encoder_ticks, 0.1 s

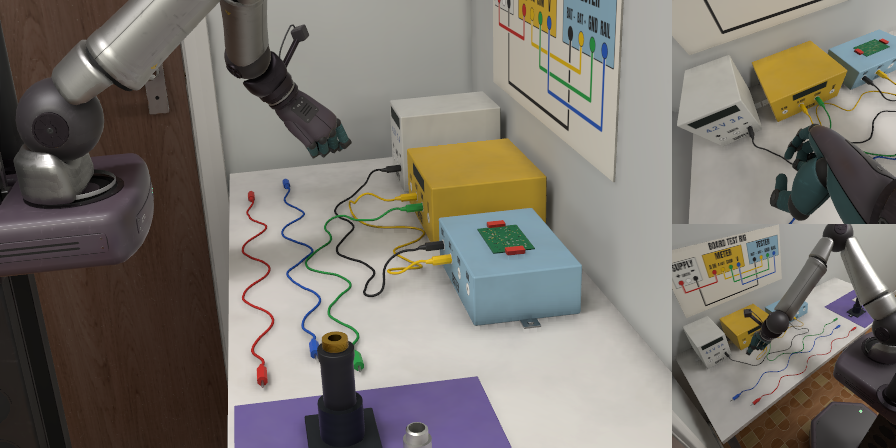R joints 4 51 62 116 75 -52 -2, 445 342 125, 14 66 -74, 73 -57 -37, 12, tips 17 28 106, 17 66 108, 6 43 74, -10 40 66, -21 40 59. Torso joints 684. Base. Camera 343 -1234 608, 6 92 -38, 99 -10 -7
2089,2624,2758,3369,2907,1458,2020,12,17,28,106,17,66,108,6,43,74,-10,40,66,-21,40,59,684,0,0,2048

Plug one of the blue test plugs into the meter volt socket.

2048,2651,2754,3351,2897,1499,1920,12,17,27,107,17,67,108,6,44,74,-10,40,66,-21,40,59,684,0,0,2048
